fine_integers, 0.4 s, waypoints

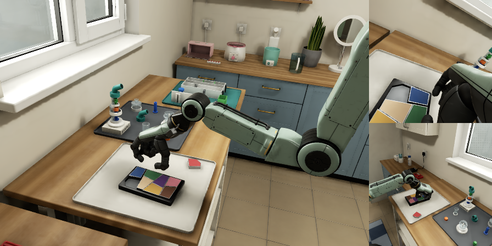R 582 168 863, -2 15 -99, 99 12 0, 27, tips 22 24 129, 22 88 130, 8 53 89, -13 48 80. Camera 12 751 1450, 53 -71 -46, -78 -63 6
58166,16759,86329,-20048,-22627,-1496,2744,2197,2403,12876,2200,8822,13032,815,5291,8918,-1332,4840,7974

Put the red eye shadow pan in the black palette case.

54598,9689,86341,-25691,-17365,-901,2747,2199,2424,12814,2156,8816,13025,817,5308,8841,-1331,4839,7985
